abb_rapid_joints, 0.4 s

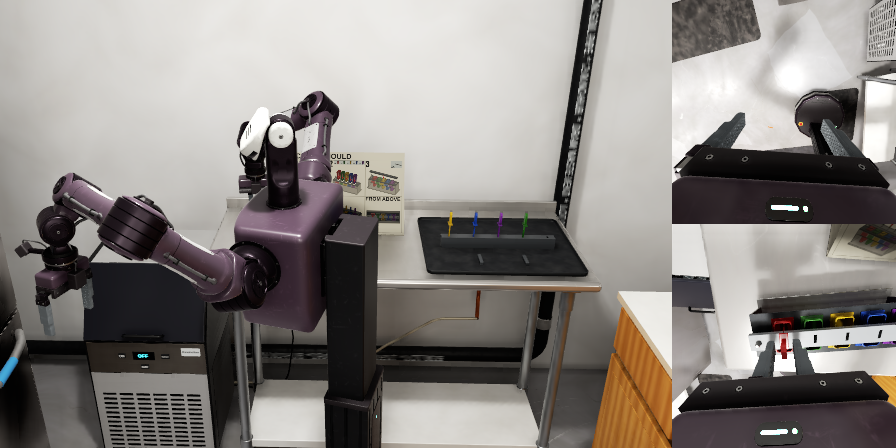R joints -13 122 -17 90 -57 33 -15, 386 -532 159, 0 -1 -100, -92 -40 1, 24. L joints -18 139 31 110 -79 40 133, 431 360 285, 1 5 -100, -4 -100 -5, 110. Torso joints 807. Base. Camera -464 1351 1067, 26 -87 -42, -96 -29 0
T_ROB_R: MoveAbsJ [-13.0,122.5,-17.2,90.1,-56.9,33.1,-15.1], vmax, fine, tool0;
T_ROB_R: g_MoveTo 24.3;
T_ROB_L: MoveAbsJ [-17.6,139.0,31.4,110.2,-79.3,40.5,132.6], vmax, fine, tool0;
T_ROB_L: g_MoveTo 110.0;
Set_torso [807.0];
Set_base [0.0,0.0,0.0];

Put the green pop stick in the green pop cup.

T_ROB_R: MoveAbsJ [-10.1,125.9,-18.4,89.6,-58.6,37.5,-21.2], vmax, fine, tool0;
T_ROB_R: g_MoveTo 29.3;
T_ROB_L: MoveAbsJ [-17.8,139.0,31.5,110.2,-79.2,40.6,132.5], vmax, fine, tool0;
Set_base [0.1,0.1,0.0];
